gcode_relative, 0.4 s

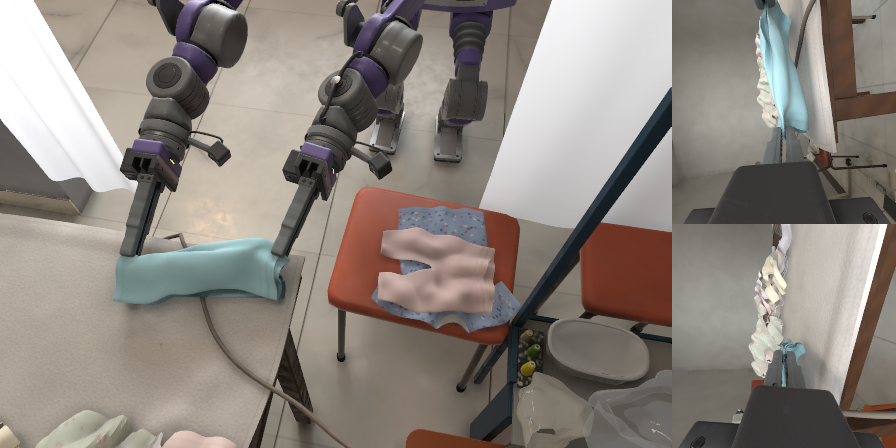R 892 -338 767, 98 1 -21, -21 0 -98, 4. L 858 -147 766, 97 -19 -14, -14 3 -99, 4. Camera 1170 3 1391, -50 -12 -86, -19 98 -3

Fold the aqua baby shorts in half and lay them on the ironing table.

T1 G91 G1 X-10.9 Y-27.3 Z-19.4 A-0.1 B3.3 C-2.0 S0.0
T2 G91 G1 X-11.6 Y-27.7 Z-18.9 A1.2 B5.2 C-1.7 S0.3
